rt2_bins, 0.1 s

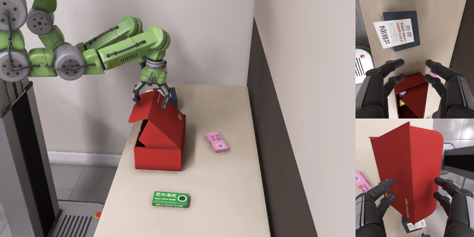R 462 -2 226, -12 0 -99, -99 0 12, 84, tips 18 -50 146, 18 50 147, -18 50 147, -18 -50 146. L 451 280 199, 42 -1 -91, 91 0 42, 44, tips 18 30 147, 18 -30 147, -18 -30 147, -18 30 147. Base. Camera 674 -1271 929, -7 85 -52, 100 9 0

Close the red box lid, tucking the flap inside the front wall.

0 128 128 122 128 128 128 85 128 128 128 128 128 128 128 128 128 128 128 128 128 128 128 128 128 128 195 128 131 127 128 126 126 128 127 126 128 130 126 128 128 128
